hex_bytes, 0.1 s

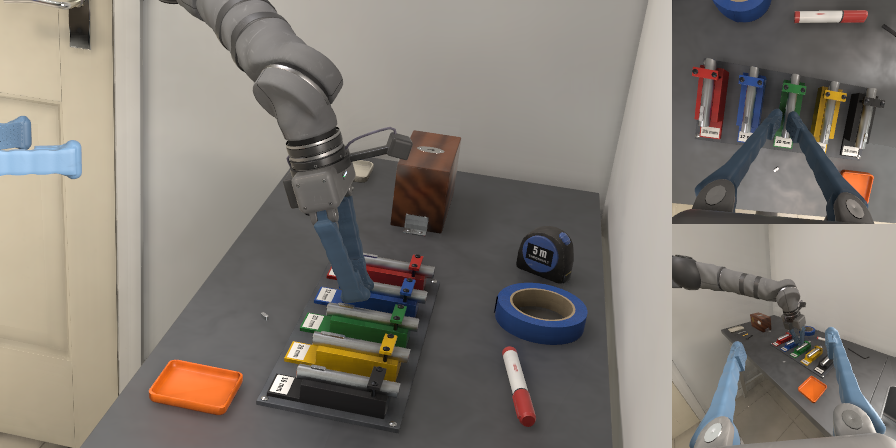R -255 356 892, 83 7 56, 56 -15 -81, 124. L 69 557 1023, 34 94 -8, -22 0 -98, 8. Camera 620, 3 42 91, 100 -8 0

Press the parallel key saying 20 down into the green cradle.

8008008008008008000007F380681E800800800ED6
